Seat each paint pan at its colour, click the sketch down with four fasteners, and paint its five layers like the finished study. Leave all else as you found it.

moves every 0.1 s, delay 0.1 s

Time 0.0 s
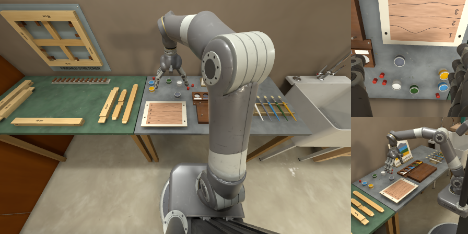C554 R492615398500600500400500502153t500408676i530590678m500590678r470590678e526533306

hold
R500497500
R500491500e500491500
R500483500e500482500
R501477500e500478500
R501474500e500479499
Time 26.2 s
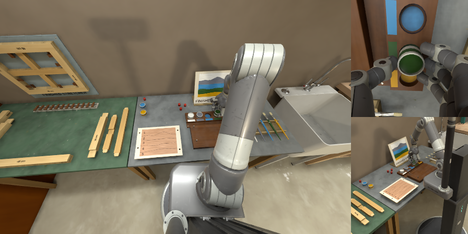C554 R581679392500600500492500600043t500468676i530526677m500535679r470526677e550545324

R500505499
R500505500
R500504500
R500504500
R500505500
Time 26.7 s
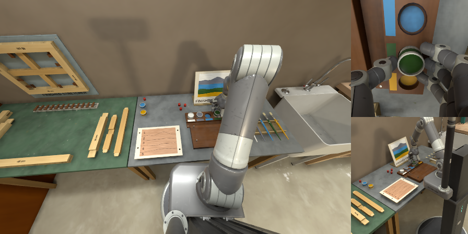C554 R581682392500600500492500600043t500468676i530526677m500535679r470526677e551546325

R500505500
R500503500t500504499m500494499
Rt500499500m500499500
Rt500498500i500502500m500501500r500502500
Rt500497500i500503500m500503500r500503500
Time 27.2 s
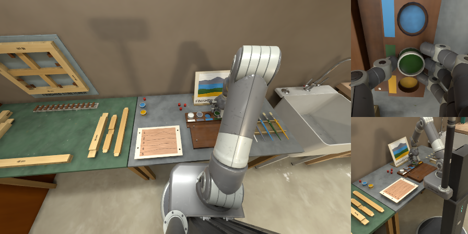C554 R581684392500600500492500600045t500467676i530526677m500536679r470526677e551547326

Rt500496500i500505500m500504500r500505500
Rt500492499i500510500m500507499r500510500
Rt500491500i500512501m500506499r500512501
Rm500503499r500510501
Ri500506501
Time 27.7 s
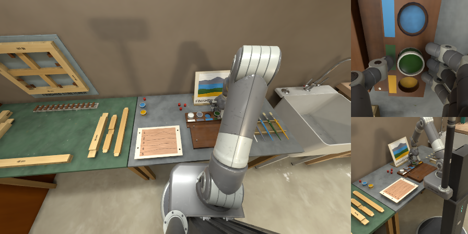C554 R581684392500600500492500600060t500459676i530537678m500542678r470537678e551547326

Ri500503500m500499500
hold
Rr500501500
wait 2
R500491500
R497482500500501500500t500496500i500503500m500503500r500503500
R483474502500504500500
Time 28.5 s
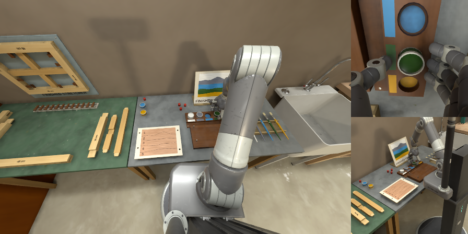C554 R581682392500600500492500600062t500457676i530541678m500542678r470541678e551546325

R467474505500508500500t500497500r500503500
R450483509500509499500m500501500
R439495510499509500500
R436500511499509500500
R436500511500509500500e467502502
